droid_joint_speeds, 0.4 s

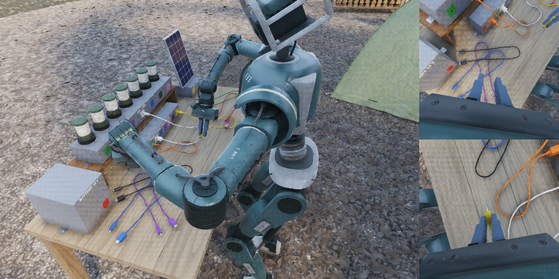R joints 87 45 -111 126 74 -50 1, 342 -71 91, 5 39 -92, 99 -12 0, 12. L joints 90 82 -87 113 107 -70 -37, 420 307 224, 20 -42 -89, -91 -41 -1, 25. Torso joints 418. Base. Camera -19 859 813, 27 -75 -61, -95 -30 -5

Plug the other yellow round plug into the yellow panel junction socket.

[0.12, 0.79, -0.15, 0.16, 0.12, 0.07, -0.37, 1.00, 0.00, 0.00, 0.00, 0.00, 0.00, 0.00, 0.00, 0.78, 0.001, 0.000, 0.000, 0.000]
